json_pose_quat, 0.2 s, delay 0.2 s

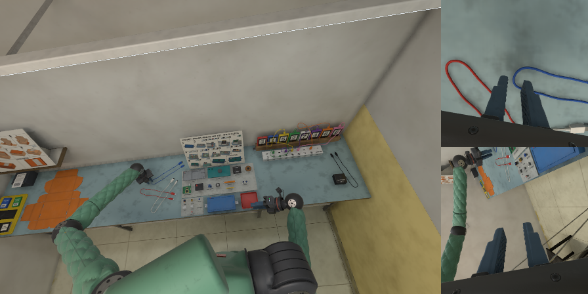R 382 -233 293, 19 88 -43, -21 -39 -90, 24. L 764 451 40, -1 0 -100, 43 -90 0, 19. Base. Camera 98 -136 1422, 52 2 -85, -16 -98 -11
{"right": {"position": [0.382, -0.233, 0.293], "rotation": [0.533, -0.834, 0.142, -0.025], "gripper": 0.024}, "left": {"position": [0.764, 0.451, 0.040], "rotation": [0.000, 0.975, 0.222, -0.004], "gripper": 0.019}, "base": [0.000, 0.000, 0.000]}

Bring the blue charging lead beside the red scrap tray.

{"right": {"rotation": [0.534, -0.833, 0.142, -0.025]}, "left": {"position": [0.763, 0.449, 0.013], "rotation": [-0.001, 0.975, 0.224, -0.003], "gripper": 0.014}}
